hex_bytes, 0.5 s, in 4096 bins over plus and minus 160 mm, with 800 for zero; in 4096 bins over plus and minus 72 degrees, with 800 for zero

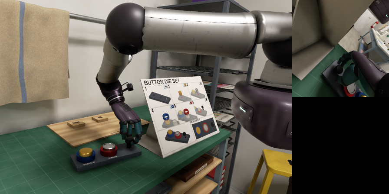R -38 314 674, 0 100 0, 79 1 -61, 35, tips 15 22 124, 24 73 126, 6 72 125, -9 40 65, -22 39 59. Base. Camera 369, 2 22 97, 100 -7 0

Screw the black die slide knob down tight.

7FB8048007F67F83BFA0980080080080080080080080E7FF800800800800800800800800800
